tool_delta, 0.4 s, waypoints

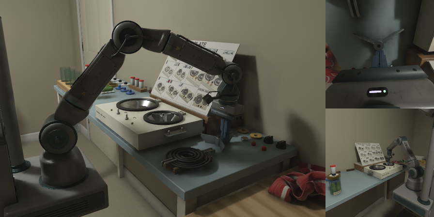R 223 379 914, -1 100 0, -54 0 84, 1. Base. Camera 412, 0 29 96, 100 0 0

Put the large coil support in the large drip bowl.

R500500489500500500499
